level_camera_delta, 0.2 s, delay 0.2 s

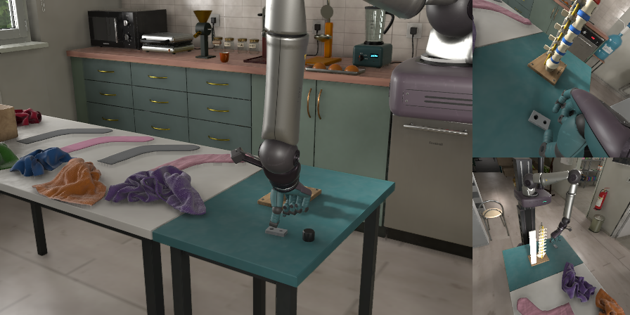R 94 525 1109, -11 99 6, 45 -1 89, 20, tips 17 23 106, 17 71 107, 6 44 74, -10 40 66, -22 39 60. Base. Camera 561, 0 32 95, 100 1 0

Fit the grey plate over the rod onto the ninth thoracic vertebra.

R503514506500500500501t500500500i500500500m500500500r500500499l500500500
